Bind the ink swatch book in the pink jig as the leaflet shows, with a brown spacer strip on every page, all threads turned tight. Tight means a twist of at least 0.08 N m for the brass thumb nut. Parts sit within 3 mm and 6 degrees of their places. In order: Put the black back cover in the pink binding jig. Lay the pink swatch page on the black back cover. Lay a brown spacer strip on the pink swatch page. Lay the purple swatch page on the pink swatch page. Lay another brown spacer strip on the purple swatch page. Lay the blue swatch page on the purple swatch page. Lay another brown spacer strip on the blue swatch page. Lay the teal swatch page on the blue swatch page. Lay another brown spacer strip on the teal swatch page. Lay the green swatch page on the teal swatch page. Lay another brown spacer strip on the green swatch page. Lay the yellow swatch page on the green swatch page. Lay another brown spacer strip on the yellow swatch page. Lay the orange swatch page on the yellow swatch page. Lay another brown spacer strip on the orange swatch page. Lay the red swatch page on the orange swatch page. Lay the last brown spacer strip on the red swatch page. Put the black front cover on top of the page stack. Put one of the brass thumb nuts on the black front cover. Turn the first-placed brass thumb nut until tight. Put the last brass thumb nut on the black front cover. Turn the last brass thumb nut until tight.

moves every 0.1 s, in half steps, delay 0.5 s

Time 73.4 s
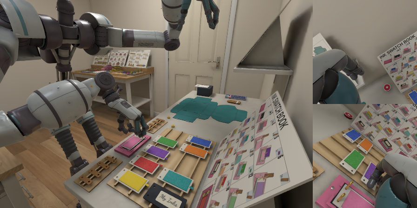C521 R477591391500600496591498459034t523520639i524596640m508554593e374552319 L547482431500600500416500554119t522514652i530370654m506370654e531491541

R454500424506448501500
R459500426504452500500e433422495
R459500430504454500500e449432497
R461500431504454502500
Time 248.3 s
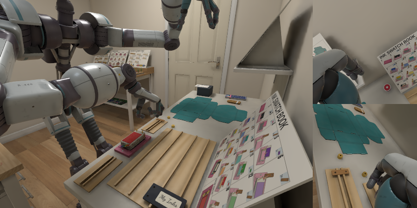C521 R497586425499600497597502526033t524521638i524595640m508554593e413528320 L546481431500600500416500554119t522514652i530370654m506370654e531491541

R510536517504472500500
R502528504502482500500
hold
R500504500
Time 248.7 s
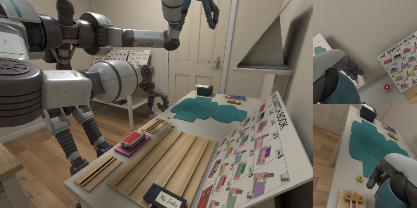C521 R507588442499600498577502563033t524521638i524595640m508554593e429522327 L547482431500600500416500554119t522514652i530370654m506370654e531491541

hold
hold
R500502498t501503495i501497495
R500506498502500500500t500505495i501496495
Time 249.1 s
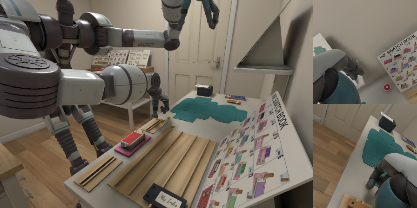C521 R510595446500600499562501578033t524521638i524595640m508554593e434521331 L547482431500600500416500554119t522514652i530370654m506370654e531491541

R500508498i501496496
R500508498t500503499i500496499
R500508500t500502500i500495500
R500510500i500495500
R500510500t500502500i501495500
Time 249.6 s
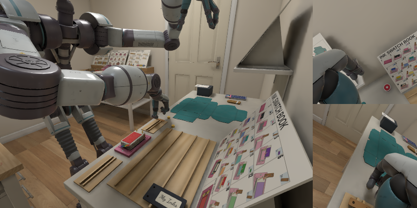C521 R510596446500600499562501579032t524522637i524594639m508554593e434521331 L546481431500600500416500554119t522514652i530370654m506370654e531491541

R500508500t500505500i501495500
R500508500i500495500
R500508500t500504500i500495500
R500508500t500503500i500495500
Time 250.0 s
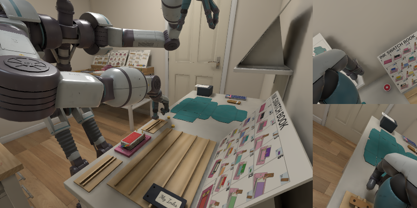C521 R510598446500600500562500579025t524526633i525588635m508554593e434522331 L546481431500600500416500554119t522514652i530370654m506370654e531491541

R500506500t500503500i501495500
R500506500t500503500i501495500
R500508500t500504500i501495500
R500508500t500504500i500495500
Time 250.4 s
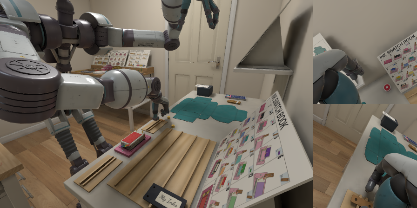C521 R510600446500600500562500579017t524530634i526582635m508554593e433524332 L546481431500600500416500554119t522514652i530370654m506370654e531491541

R500506500t500504500i500495500
Rt500504500i500495500
Rt500504500i501495500
Rt500501500i500498500
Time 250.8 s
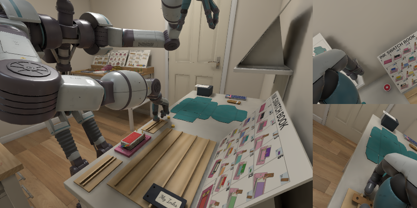C521 R510601446500600500562500579010t524534634i527576635m508554593e433524332 L546481431500600500416500554119t522514652i530370654m506370654e531491541

R500500500t500502498i500498498
R500498500t501504497i501496497m500500497
R500496500t501506497i501495497m500499496
R500490500
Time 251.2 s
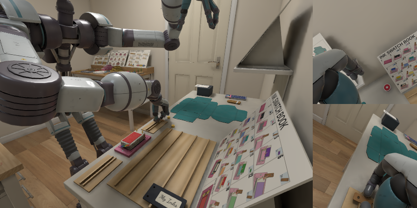C521 R510602446500600500562500579003t524539634i527570636m508554593e433525332 L546481431500600500416500554119t522514652i530370654m506370654e531491541

R500484500t501508497i501494497m500500496
R498468496m500500496
R495452486m500500496e496466482
R486444463t501507497m500500496e481456466
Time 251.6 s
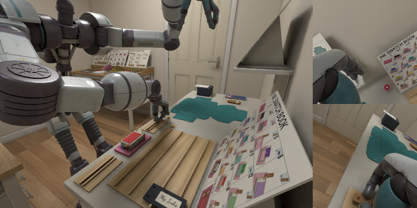C521 R510602446500600500562500579003t524539634i527569635m508554592e433525332 L546482431500600500416500554119t522514652i530370654m506370654e531491541

R474450440e459454450
R464468421m500500496
R461484409500498500500
R458496404m500501497
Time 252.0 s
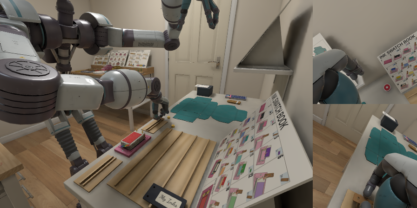C521 R510598446500600500562500579002t524539634i527569635m509554587e433523331 L547482431500600500416500554119t522514652i530370654m506370654e531491541

R461500405e420474448
R463500413e427474457
R466500423m500502499e434478464
R469502435
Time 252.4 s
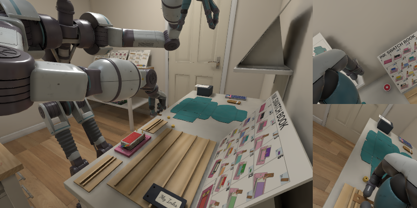C521 R505588435500600500562500579002t524539634i527569635m509554582e425515322 L547482431500600499416500554119t522514652i530370654m506370654e531491541

R476504444
R484508459498498502500
R489512473
R495510486
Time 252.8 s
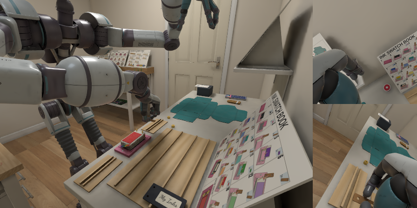C521 R496587415501600500561499579003t524539634i527569635m509555579e408510311 L546481431500600500416500554119t522514652i530370654m506370654e531491541

R499504492
hold
hold
hold
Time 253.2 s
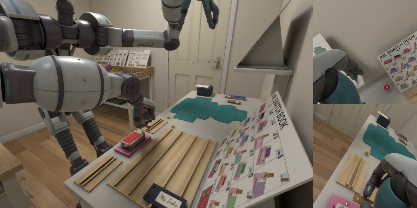C521 R491588403501600500561500579003t524539634i527569635m509556579e397508306 L546481431500600500416500554119t522514652i530370654m506370654e531491541

R482504504498502502500
R469506509
R471508509498502502500
R482506506
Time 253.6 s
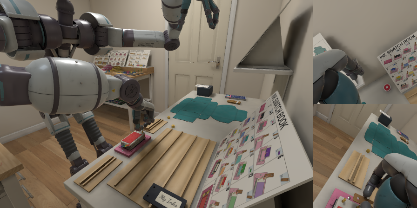C521 R490589401500600499560501580003t524539634i527569635m509556579e396508305 L546481431500600500416500554119t522514652i530370654m506370654e531491541

R492508501e500496500
R498508500
R500508500
R500508500
